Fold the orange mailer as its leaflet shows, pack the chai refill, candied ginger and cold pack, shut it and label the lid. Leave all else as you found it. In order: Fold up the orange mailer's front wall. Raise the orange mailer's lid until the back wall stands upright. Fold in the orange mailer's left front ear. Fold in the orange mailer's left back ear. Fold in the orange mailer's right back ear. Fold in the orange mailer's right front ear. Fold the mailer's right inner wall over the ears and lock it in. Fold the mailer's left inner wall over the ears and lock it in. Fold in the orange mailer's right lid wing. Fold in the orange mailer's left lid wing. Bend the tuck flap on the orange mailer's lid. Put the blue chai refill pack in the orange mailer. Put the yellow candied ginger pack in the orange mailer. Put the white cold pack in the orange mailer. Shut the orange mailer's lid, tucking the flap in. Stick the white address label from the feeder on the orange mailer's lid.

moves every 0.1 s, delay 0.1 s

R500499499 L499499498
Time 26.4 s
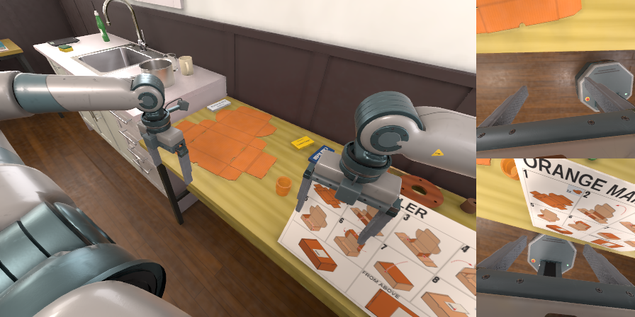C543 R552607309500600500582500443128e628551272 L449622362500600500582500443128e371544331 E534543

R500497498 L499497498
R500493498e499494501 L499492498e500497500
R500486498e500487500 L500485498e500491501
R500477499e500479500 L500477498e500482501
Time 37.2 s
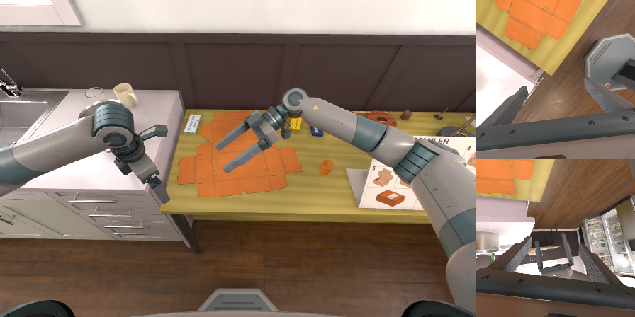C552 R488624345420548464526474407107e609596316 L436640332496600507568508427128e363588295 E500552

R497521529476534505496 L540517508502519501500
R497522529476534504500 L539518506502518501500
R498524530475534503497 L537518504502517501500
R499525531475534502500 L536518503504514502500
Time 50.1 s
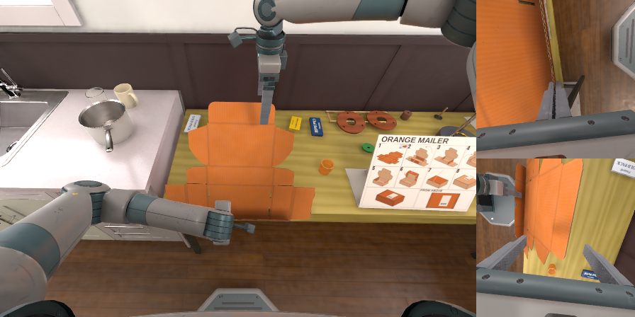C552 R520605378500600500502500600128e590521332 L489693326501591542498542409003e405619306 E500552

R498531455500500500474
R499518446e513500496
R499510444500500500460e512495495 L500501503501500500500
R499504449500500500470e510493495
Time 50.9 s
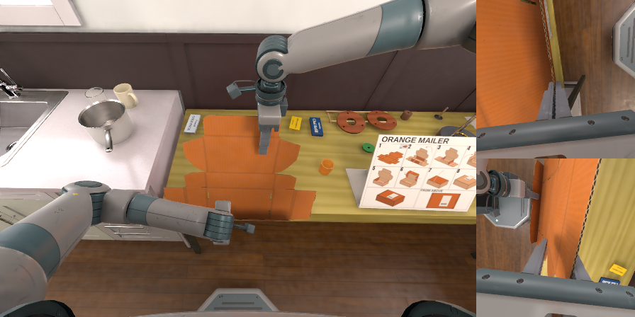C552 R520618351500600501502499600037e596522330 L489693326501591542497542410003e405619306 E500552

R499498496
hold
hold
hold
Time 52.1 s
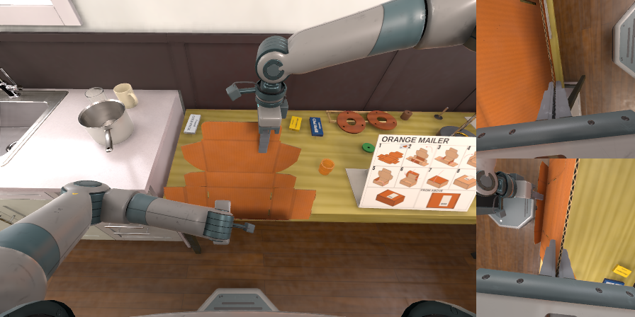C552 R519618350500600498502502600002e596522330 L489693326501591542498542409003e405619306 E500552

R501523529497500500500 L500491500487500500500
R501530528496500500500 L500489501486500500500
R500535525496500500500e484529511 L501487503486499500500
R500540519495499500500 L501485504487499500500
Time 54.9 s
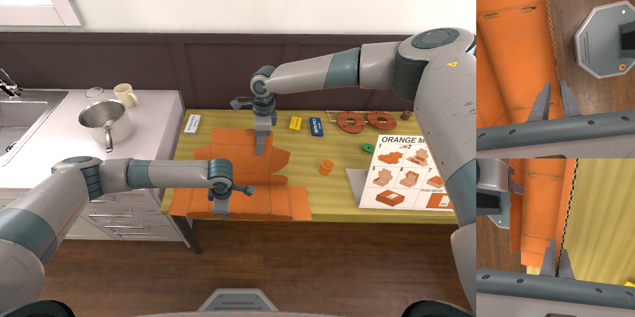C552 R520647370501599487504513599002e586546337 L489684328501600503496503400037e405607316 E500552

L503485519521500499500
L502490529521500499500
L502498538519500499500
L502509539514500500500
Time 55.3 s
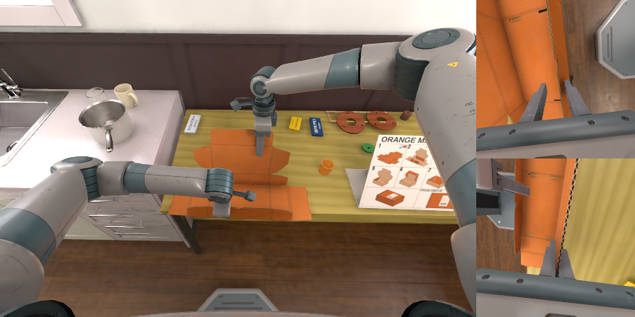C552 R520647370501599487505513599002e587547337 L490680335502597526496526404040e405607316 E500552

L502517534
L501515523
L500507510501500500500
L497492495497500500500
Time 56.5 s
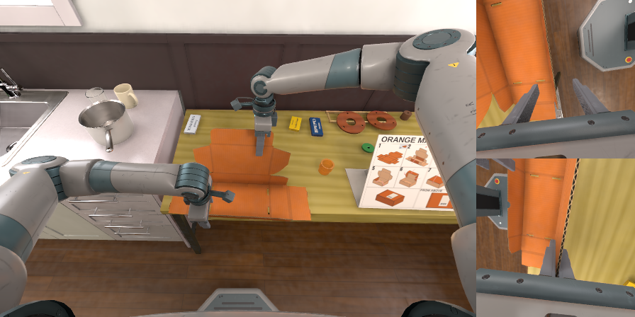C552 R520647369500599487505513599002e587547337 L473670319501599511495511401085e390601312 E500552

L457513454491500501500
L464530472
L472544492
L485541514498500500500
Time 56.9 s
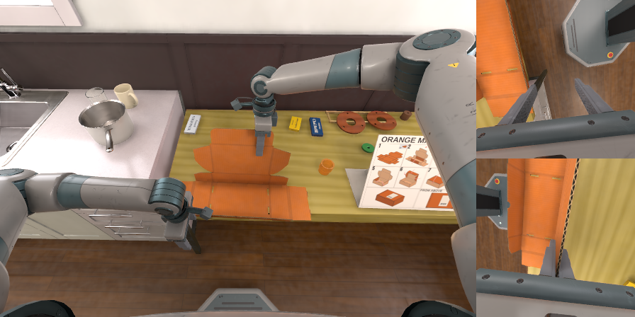C552 R520647369500599487505513599002e587547337 L460676306501600502495502400085e377600302 E500552

L497528531
L508513541
L515506543
L523502539
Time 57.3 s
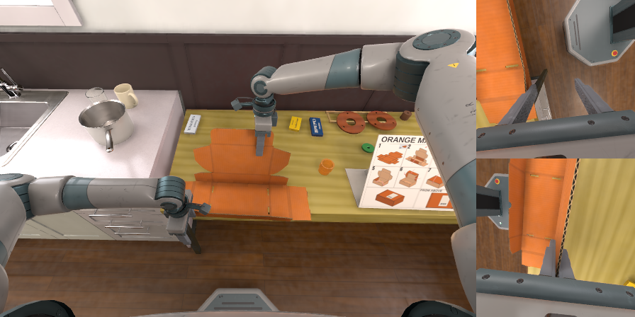C552 R520647369500599487505513599002e587547337 L459686315501600500495500400085e376602300 E500552

L531500532
L539499523
L544499513
L543499504e539509520
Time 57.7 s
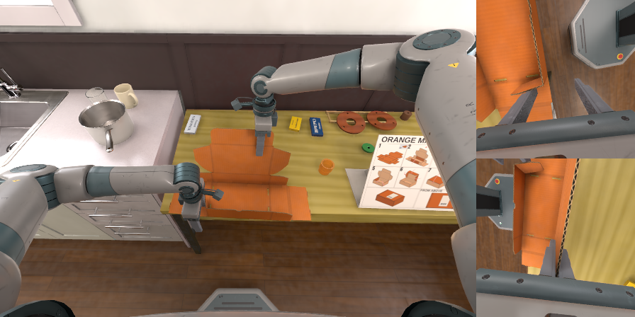C552 R520647369500599486505514599002e587547337 L468686325500600500496500400085e385603307 E500552

L539499497501500500494
L528499497
L517500501500500500468
L507500507
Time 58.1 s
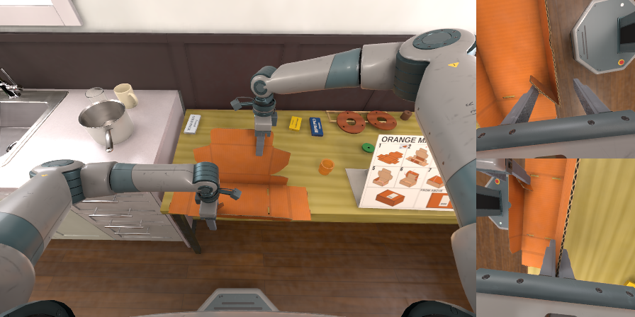C552 R520647369500599486505514599002e587547337 L480686325500600501496501400065e396606313 E500552

L503500509
L501499508
hold
hold
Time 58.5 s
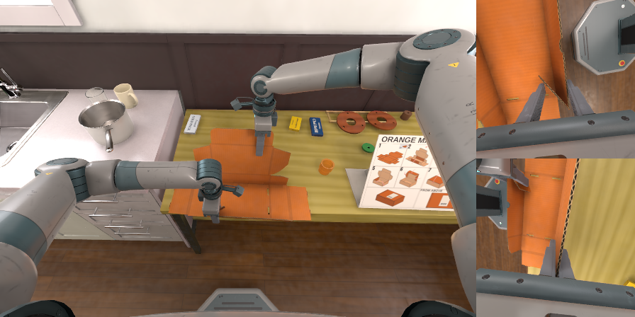C552 R520647369500599487505513599002e587547337 L481686328500600500496500400047e398606314 E500552

L500500500500500500490
L500500500500500500490
L500500500500500500490
L500500500500500500490
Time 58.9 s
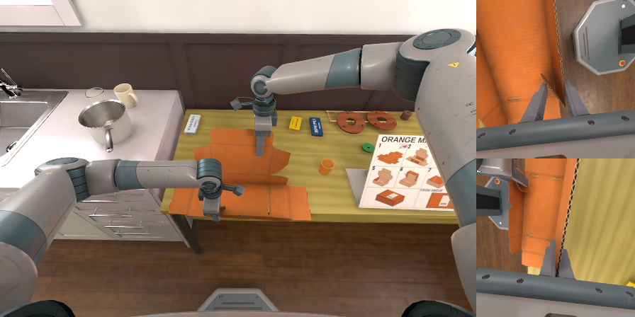C552 R520647369500599487505513599002e587547337 L481686328500600500496500400034e399605314 E500552

L500500499500500500490
L500500499500500500490
L500500499500500500490
L499500500500500500491
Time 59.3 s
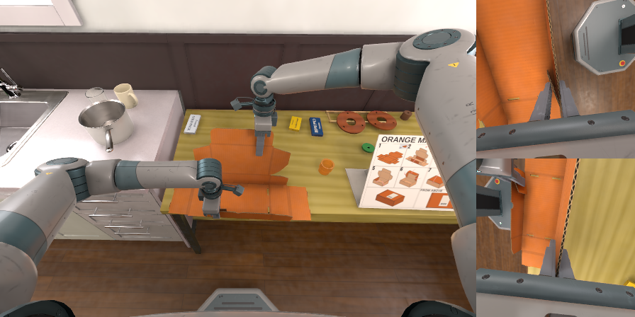C552 R520647369500599487505513599002e587547337 L481686328500600500496500400014e399605314 E500552

L499500500500500500493
R500511494 L499500499500500500495
L499500499500500500495
L499500499500500500495
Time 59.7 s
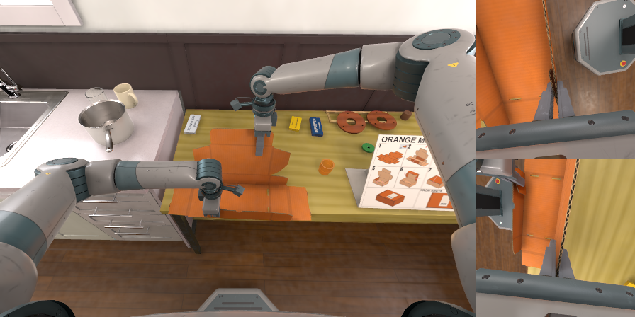C552 R520647369500599486505514599002e587547337 L481686328501600501496501400009e398605314 E500552

hold
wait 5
L499499501499500500526
L499498504499500500540
L500495508499500500540
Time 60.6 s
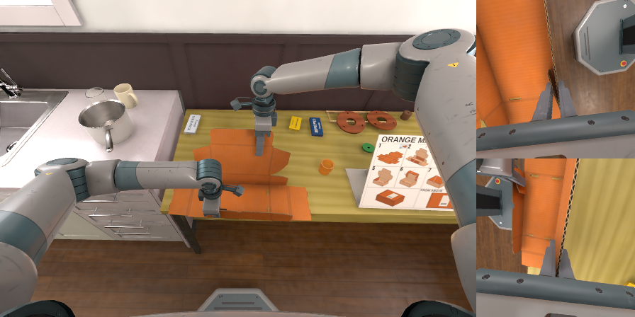C552 R520647369500599486505514599002e587547337 L481686328500600501496501400013e398606314 E500552

L501492511500500500540
L501485512500501500540
L501476511500500500521
L501463508
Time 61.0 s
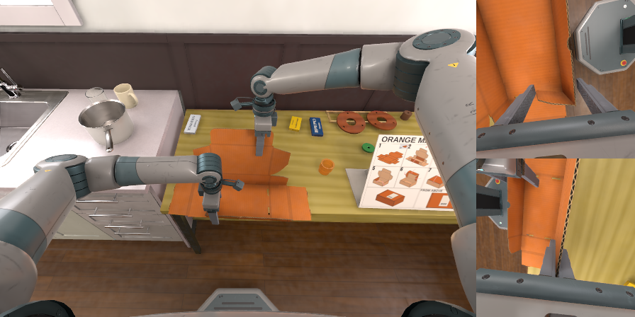C552 R520647369500599486505514599002e587547337 L481683332500600501496501400103e399604315 E500552

L498455506501498500500
L488461509504489499500
L475473515507477498477
L465485520510468497500
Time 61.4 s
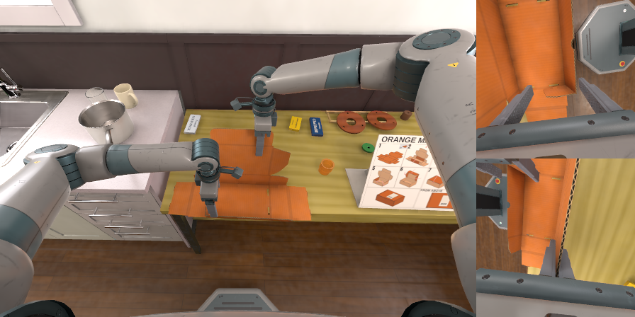C552 R520647369500599486505514599002e587547337 L481671334501600502499502400104e397598318 E500552

L461490523511464496467
L462492525512463495500
L463493527512463494480e469500477
L465494530512463492500
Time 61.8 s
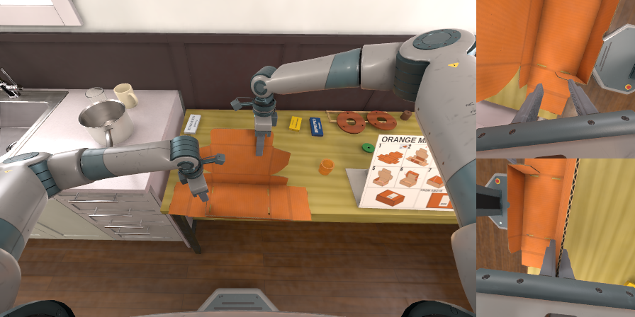C552 R520647369500599486505514599002e587547337 L469667341502599514535512407056e386598311 E500552

L467495533513464491483
L470497535513465490500
L472498537514465489481
L476503539514465488500
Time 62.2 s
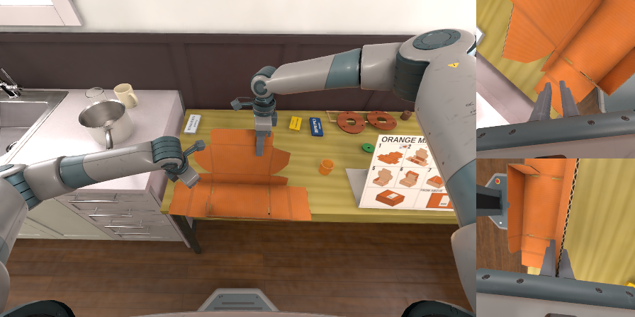C552 R520647369500599486505514599002e587547337 L457665353503595530574518436005e377598304 E500552

L481507541514466486500
L485512543514467485500
L490517543514468484500
L499529535511472486500e515529489
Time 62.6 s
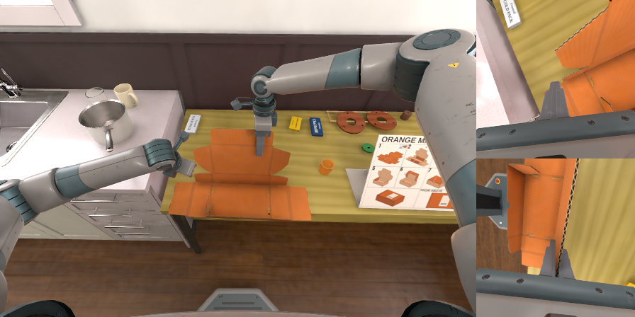C552 R520647369500599486505514599002e587547337 L451668367502589545595512471000e374604297 E500552

L509541525507478488500
L523542511503487492500
L533536499500494496500
L533522480495498499500
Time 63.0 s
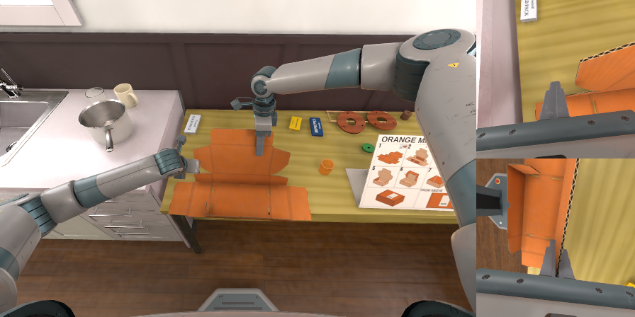C552 R520647369500599486505514599002e587547337 L453680374502585552600501495000e380613293 E500552

L527511465491500501500
L523506454490500501500e510508500
L526504453492501500500e511509499
L532504460e518513500
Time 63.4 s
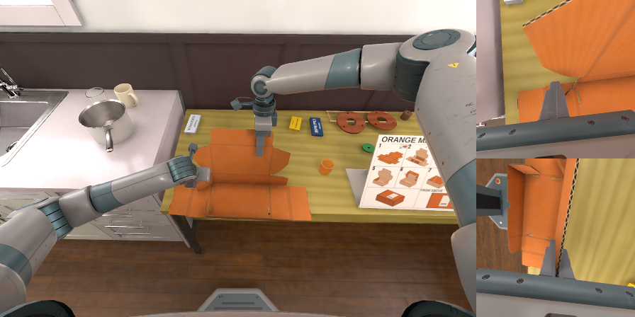C552 R520647369500599486505514599002e587547337 L461684366501589546600500496000e386619294 E500552

L540503469e527516503
L546503483e537517509
L549503496e543514514
L547503511e545509519
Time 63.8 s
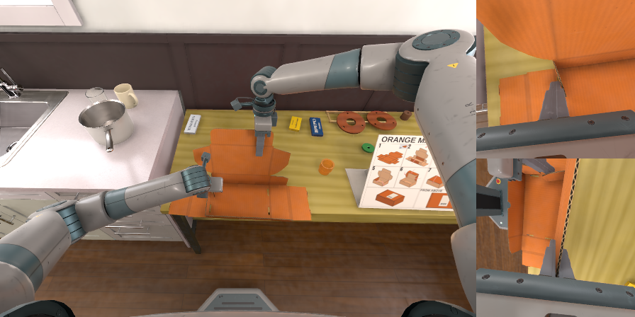C552 R520647369500599486505514599002e587547337 L475685355502590543600500496000e393623294 E500552

L540501521e542504521
L527500520500500500500e529500516
hold
L505499505
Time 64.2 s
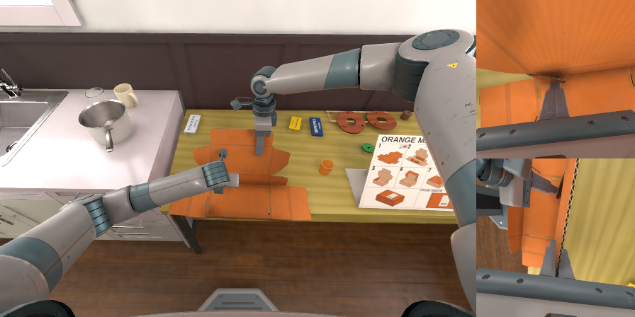C552 R520647369500599486505514599002e587547337 L486686360501591542600501496000e406626300 E500552

hold
hold
hold
hold
hold
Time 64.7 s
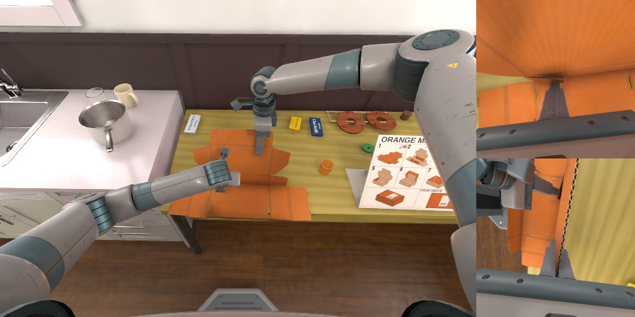C552 R520647369500599486505514599002e587547337 L487686361502591542600500496000e408626301 E500552

hold
L499500501
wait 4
L505496482497500500500
L509492466494502501500
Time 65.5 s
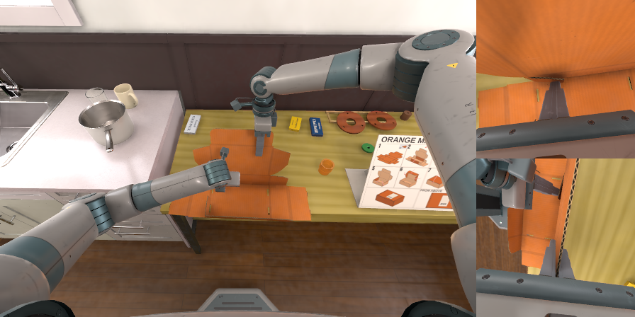C552 R520647369500599486505514599002e587547337 L487686361502591542600500496000e407625301 E500552

L509483463492511504500
L503474473491521508500
L497468485491529510500
L494466489490533511510e490464531
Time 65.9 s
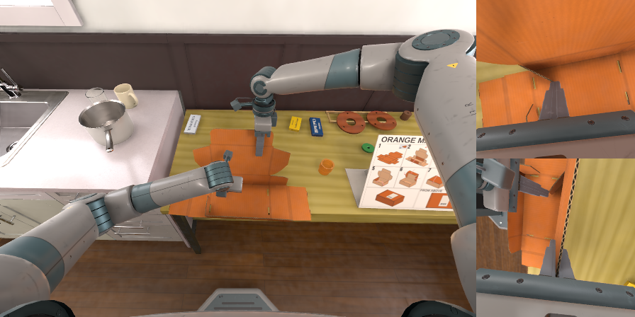C552 R520647369500599486505514599002e587547337 L489682352502593536599503487000e407625302 E500552

L492470490490535511509
L491474491490535510534
L489481492491536509500
L486488493491536507540
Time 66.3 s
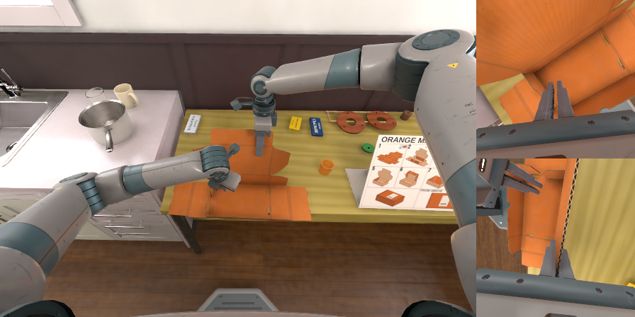C552 R520647369500599486505514599002e587547337 L487672348502597525586511450012e404614310 E500552

L485493494491536506527
L483497495491536505536
L483499495491536504500
L483499495491536504528
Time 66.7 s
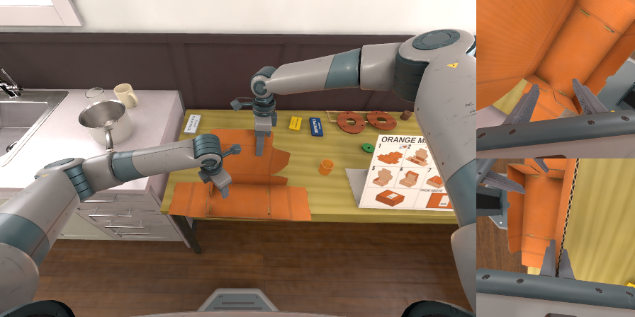C552 R520647369500599486505514599002e587547337 L482669346503599515558510419088e399605314 E500552

L482500494491536504500
L483501495492535505500
L484511496494532504500
L487521498497528502500
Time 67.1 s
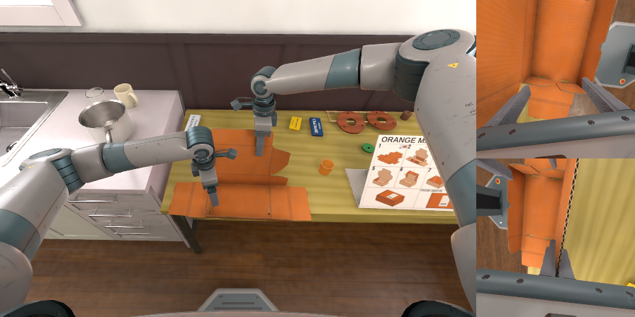C552 R520647369500599486505514599002e587547337 L477669345502600505526504404116e395599316 E500552

L491526501499519501500
L496523503500510500492
L499518505
L500516506500501500479
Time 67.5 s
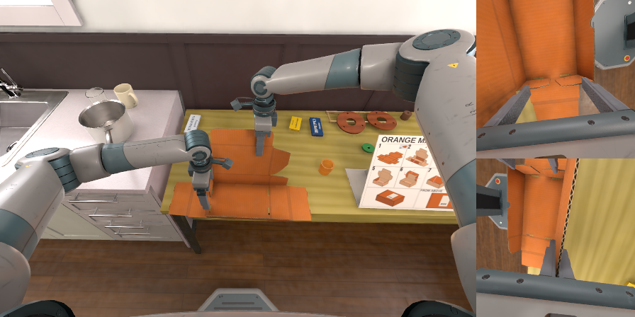C552 R520647369500599486505514599002e587547337 L473675345500600501496501400109e394599316 E500552

L500517506
L500515505501500500483
L500514504
L500513505502499500507
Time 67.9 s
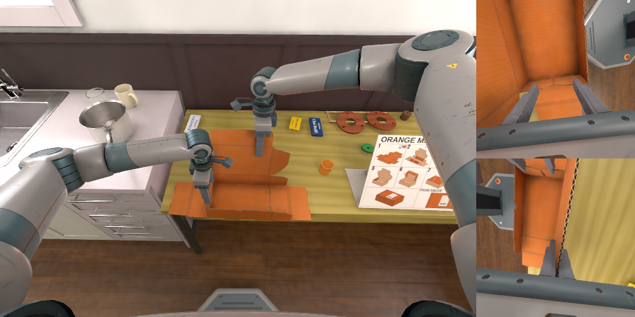C552 R520647369500599486505514599002e587547338 L473677347500600499495499400072e395599317 E500552

hold
L499513504
hold
hold
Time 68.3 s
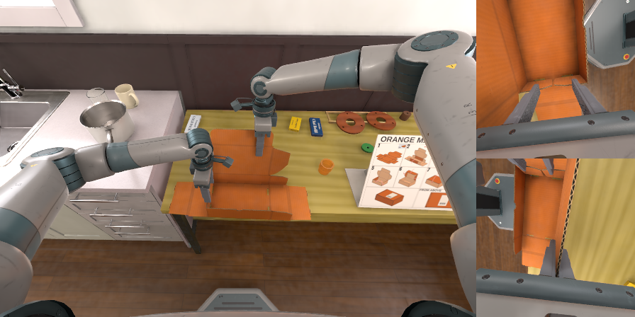C552 R520647370500599487505513599002e587548339 L473677348500600499495499400072e396599318 E500552

hold
hold
hold
R509505496497500501532
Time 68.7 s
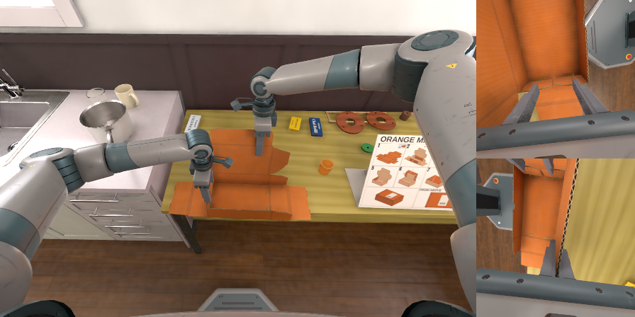C552 R520647371500599488505512599002e587547339 L473677348500600501495501400076e395599318 E500552

R519499496497500501539
R535497496
R547492497499500501505e540490487
R556493495e546488483
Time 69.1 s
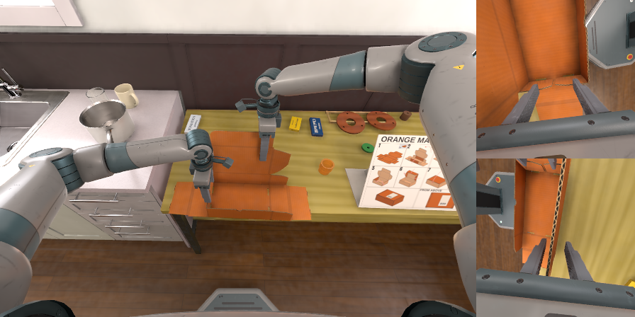C552 R525647369500599486505514599041e591547337 L474677348501600501495501400077e395599317 E500552

R561496494501500500500 Le503503500
R563498493502500500500
R561499494503502500500
R548505497508510500500
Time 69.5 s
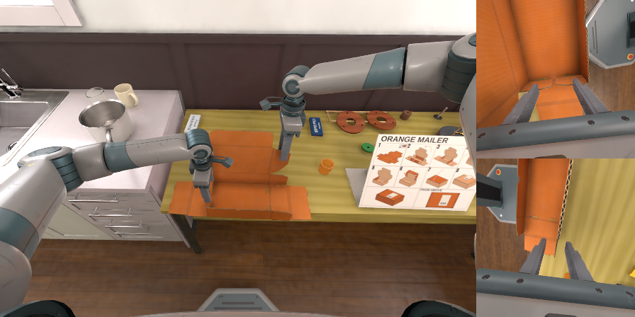C552 R544645367499599487505513599043e607543331 L473677348500600501495501400077e395598317 E500552

R532511501513520500484
R518515505518528500500
R512517507520532500475
R508518506520534502500
